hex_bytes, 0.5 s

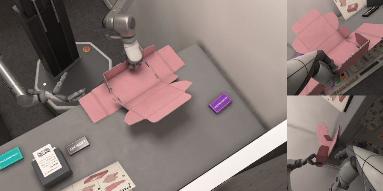R -268 1332 630, 66 -20 73, 75 24 -61, 104, tips 9 -10 133, 24 111 135, 7 113 135, -11 113 131. L -3 1283 711, -8 99 11, -49 -14 86, 0, tips 17 -41 133, 25 -55 134, 6 -54 133, -11 -51 129. Base. Camera 2170, 5 92 39, 100 -5 0

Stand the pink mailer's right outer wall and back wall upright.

8037826E47BB8247EE0008008008008008008008008008008008008009347D77F86227F98CEFEF8008008008057D3817800800800800800800800800800
